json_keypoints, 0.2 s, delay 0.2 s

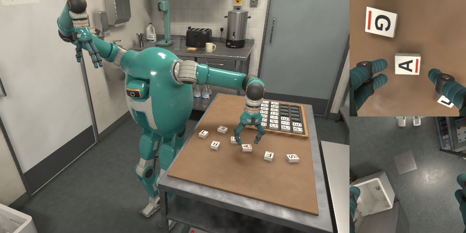R 370 -40 387, 0 0 -100, 0 100 0, 126, tips 0 -75 146, 12 74 147, -12 74 147. L 64 615 62, 0 -1 -100, -58 81 -1, 55, tips 0 37 146, 12 -35 147, -12 -36 147. Base. Camera 979 947 679, -68 -56 -47, -62 78 -2
{"right": {"points": [370.2, -40.1, 507.0, 370.2, -113.0, 386.9, 370.1, 33.1, 387.1], "thumb": [0.0, -74.9, 145.6], "index": [11.5, 73.6, 146.7], "middle": [-11.5, 73.6, 146.7]}, "left": {"points": [63.0, 616.1, 181.7, 41.6, 645.8, 61.4, 85.4, 584.5, 62.0], "thumb": [0.0, 36.8, 145.6], "index": [11.5, -35.5, 146.7], "middle": [-11.5, -35.8, 146.8]}, "base": [0.0, 0.0, 0.000]}

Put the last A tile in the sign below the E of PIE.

{"right": {"points": [369.6, -40.4, 507.2, 369.6, -113.2, 387.1, 369.5, 32.9, 387.4]}, "left": {"points": [62.4, 615.3, 179.8, 41.9, 644.0, 59.4, 85.3, 584.4, 60.4], "thumb": [0.0, 35.0, 145.7], "index": [11.5, -33.6, 146.8], "middle": [-11.5, -34.0, 146.8]}}
